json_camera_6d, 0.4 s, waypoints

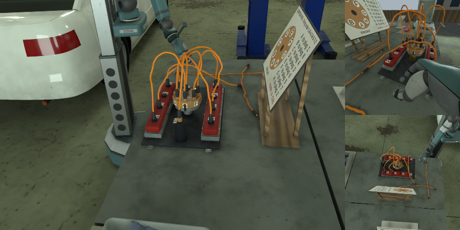R 100 -299 1679, 67 61 43, -11 65 -75, 16, tips 15 25 125, 15 69 125, 7 43 74. Base. Camera 1660, -7 -83 -55
{"arm": {"position": [0.100, -0.299, 1.679], "rotation": [0.737, -0.453, -0.502, -0.113, 0.650, -0.752], "gripper": 0.016, "thumb": [0.015, 0.025, 0.125], "index": [0.015, 0.069, 0.125], "middle": [0.007, 0.043, 0.074]}, "base": [0.000, 0.000, 0.000]}

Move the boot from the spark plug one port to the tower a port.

{"arm": {"position": [0.237, -0.281, 1.695], "rotation": [0.786, -0.497, -0.367, 0.068, 0.660, -0.748], "gripper": 0.016, "thumb": [0.016, 0.025, 0.125], "index": [0.015, 0.068, 0.125], "middle": [0.006, 0.044, 0.074]}, "base": [0.000, 0.000, 0.000]}
